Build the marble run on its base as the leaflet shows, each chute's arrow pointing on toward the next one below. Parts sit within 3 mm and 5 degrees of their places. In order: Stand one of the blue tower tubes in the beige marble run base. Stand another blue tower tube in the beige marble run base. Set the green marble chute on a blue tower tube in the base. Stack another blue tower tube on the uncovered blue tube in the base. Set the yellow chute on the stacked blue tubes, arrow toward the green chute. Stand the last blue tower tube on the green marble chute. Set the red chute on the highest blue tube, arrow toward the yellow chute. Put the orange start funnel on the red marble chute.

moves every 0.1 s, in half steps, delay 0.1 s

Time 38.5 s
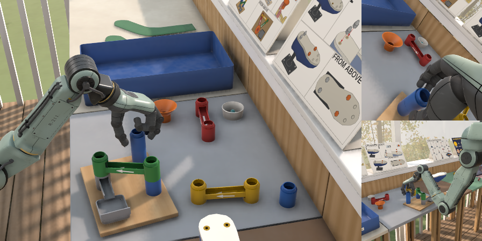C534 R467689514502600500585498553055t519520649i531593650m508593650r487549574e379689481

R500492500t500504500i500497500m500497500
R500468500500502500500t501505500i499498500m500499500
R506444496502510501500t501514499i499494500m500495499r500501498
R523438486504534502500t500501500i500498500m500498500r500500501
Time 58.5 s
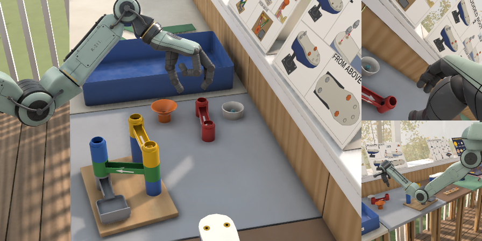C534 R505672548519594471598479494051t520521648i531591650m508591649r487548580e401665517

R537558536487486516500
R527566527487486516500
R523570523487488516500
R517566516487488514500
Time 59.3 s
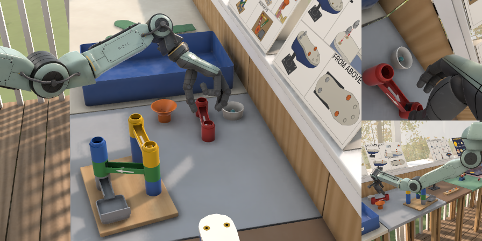C534 R513694556505590456599500512051t520521648i531591650m508591649r487548580e411649524

hold
R499524497t500501500
R499544497t500504500i500496500m500496500
R498552499t500507500i500492500m500493500
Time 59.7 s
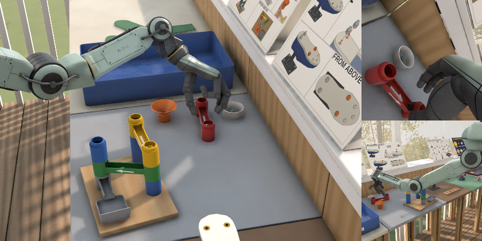C534 R513698556505590456599500512050t520522648i531591650m508591649r487548580e410649524

R500548500t500510500i500490500m500490500
R500540500t500510500i500489500m500489500
R500526500t500510500i500490500m500489500
R500512500t500508500i500496500m500496500
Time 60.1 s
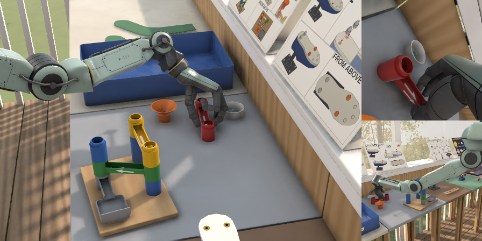C534 R513707556505590456599500512026t520533648i531578650m508578650r487548580e410650524

Rt500498500
Rt501509497i499496498m500496498r500501498
Rt502520493i498489496m499490495r500500496
R500502500t503529490i498486496m499487495
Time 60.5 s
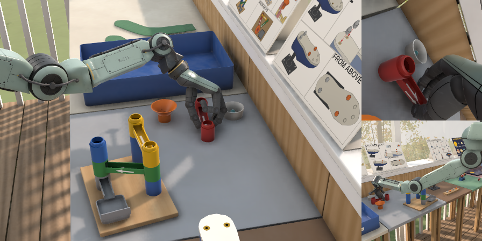C534 R513708556505590457599500512022t519535648i530576649m508576649r487548579e410650524

Rm499487495r500500496
Rm499487495r500500497
Rr500500497
R500500500r500501497
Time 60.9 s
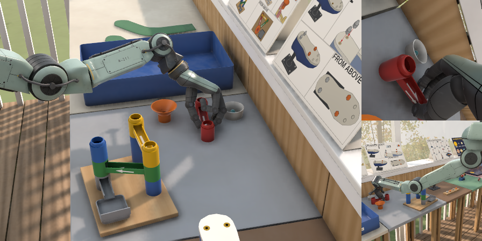C534 R513708556506590457599500512020t519536648i530575650m508575649r487548574e410650524

R500496500
R500488500r500501497e502484501
R500476500e502470501
R500466500i498486495r500501497e502464501
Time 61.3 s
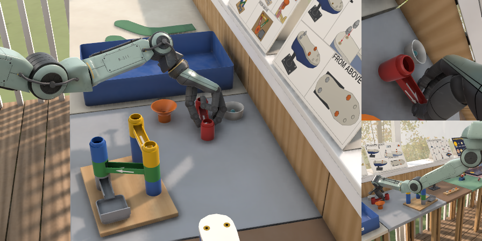C534 R513706556505590456599500512020t519536648i530575650m507575649r487549570e410649524

R498460499e500462500
R500452500e500458500
R500446500m500487495r500502499e502456501
R500446500e502456501
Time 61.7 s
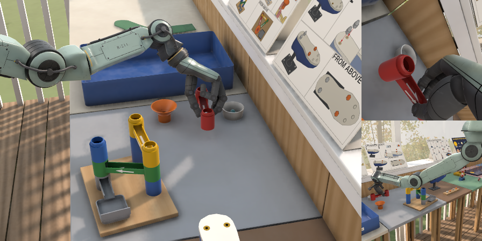C534 R513697556505590457599500512020t519536648i530575650m507575649r487550568e410641524

R500454500e502456501
R500458500e502456501
R500458500e500456500
R500454500e500456500
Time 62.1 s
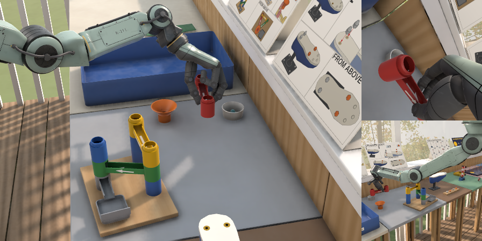C534 R513686556505590456599500512020t519536648i530575650m508575649r487552567e410631524

R500454500e500456500
R500458500e500456500
R500460500e500456500
R500458500e500456500
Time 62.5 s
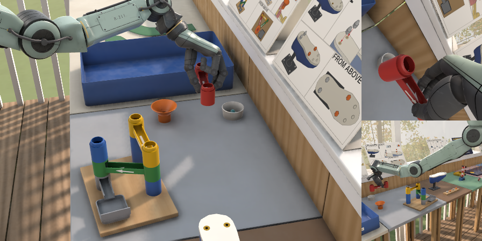C534 R513676556505590457599500512020t519536648i530575650m508575649r487552567e410621524

R500456500e500456500
R498456499e500458500
R498456499e500456500
R500454500e502456501
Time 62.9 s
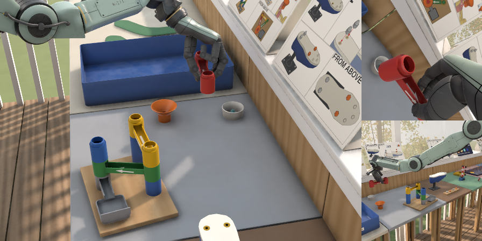C534 R513667556505590456599500512020t519536648i530575650m508575649r487552567e410611524

R500456500e502456501
R500458500e502456501
R500456500e500456500
R500454500e502456501
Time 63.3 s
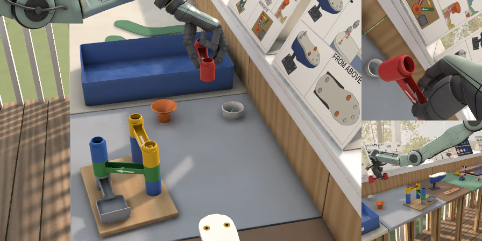C534 R513657556505590456599500512020t519536648i530575650m508575649r487552567e410602524

R500456500e500456500
R500460500e500456500
R500464500e500456500
R500472500e502460501
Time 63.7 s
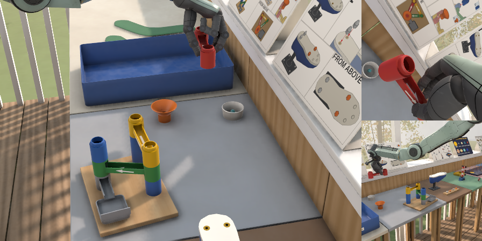C534 R513648556505590457599500512020t519536648i530575650m508575649r487552567e410592524

R498482499e502476501
R498490499
hold
hold
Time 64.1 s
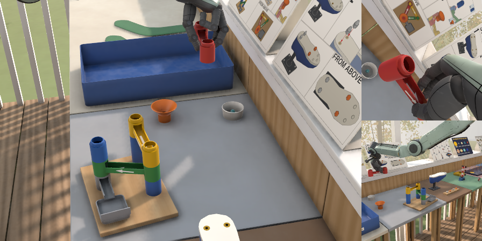C534 R513645556505590456599500512020t519536648i530575650m508575649r487552567e410586524

hold
B498500500
B489500500
B475500500
